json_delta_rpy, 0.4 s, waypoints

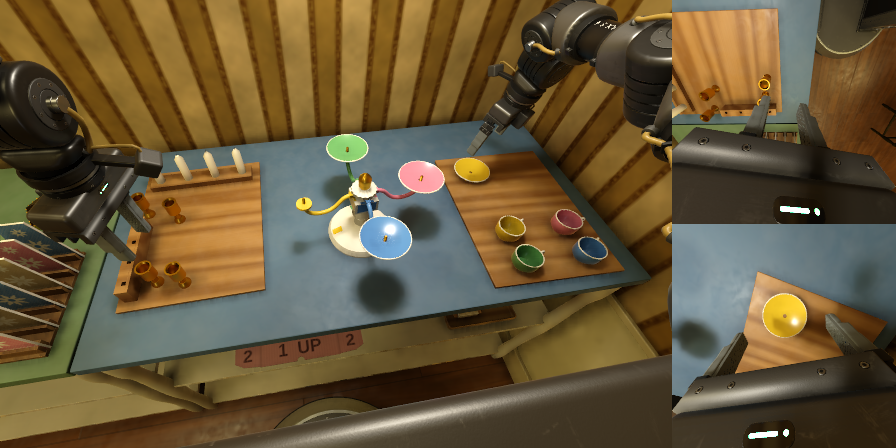R 683 -481 883, 16 9 -98, 52 -86 1, 110. L 411 234 1011, 0 0 -100, -97 24 0, 38. Base. Camera 123 -12 1378, 59 -9 -80, -16 -99 0

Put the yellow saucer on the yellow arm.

{"right": {"position": {"x": 0.0, "y": 1.9, "z": -98.4}, "rotation": {"roll": 1.2, "pitch": -0.7, "yaw": -3.9}}, "left": {"position": {"x": 0.1, "y": 0.4, "z": -0.2}}}
